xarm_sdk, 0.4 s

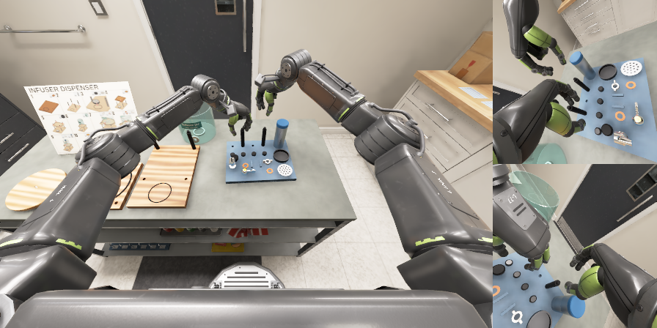R 679 -77 220, 0 1 -100, 89 46 1, 32, tips 15 23 124, 23 71 125, 6 70 125, -10 40 66, -22 39 59. L 614 21 170, 0 1 -100, -61 79 0, 39, tips 15 -20 124, 24 -74 125, 6 -73 125, -10 -40 66, -21 -39 60. Base. Head 0 52. Camera 100 -6 602, 62 0 -79, 0 -100 0
right.set_servo_cartesian([678.9, -77.1, 219.5, 179.6, -0.1, 117.6])
right.set_gripper_position(286)
right.move_thumb(14.9, 23.2, 124.2)
right.move_index(23.3, 70.7, 125.2)
right.move_middle(6.0, 70.3, 125.1)
right.move_ring(-10.0, 40.2, 65.9)
right.move_little(-21.7, 39.2, 59.2)
left.set_servo_cartesian([613.9, 21.2, 169.9, 179.8, 0.5, -142.5])
left.set_gripper_position(341)
left.move_thumb(15.2, -19.9, 124.1)
left.move_index(24.1, -73.6, 125.2)
left.move_middle(5.9, -73.3, 124.8)
left.move_ring(-9.9, -40.0, 65.7)
left.move_little(-20.9, -38.7, 59.8)
base.move(0.0, 0.0, 0.0)
head.move(0.0, 51.5)

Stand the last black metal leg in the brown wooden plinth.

right.set_servo_cartesian([679.6, -73.8, 219.3, 179.8, 0.0, 117.6])
right.move_thumb(14.8, 22.9, 124.3)
right.move_index(23.8, 70.6, 125.2)
right.move_middle(5.9, 70.8, 125.0)
right.move_ring(-10.0, 40.2, 65.8)
right.move_little(-21.0, 39.0, 58.3)
left.set_servo_cartesian([614.6, 25.1, 169.5, 179.8, 0.4, -142.5])
left.set_gripper_position(343)
left.move_thumb(15.2, -20.0, 124.1)
left.move_index(24.1, -73.7, 125.1)
left.move_middle(5.9, -73.5, 124.6)
left.move_ring(-9.9, -40.0, 65.5)
left.move_little(-20.8, -39.2, 59.7)
base.move(-0.3, -10.8, 0.0)
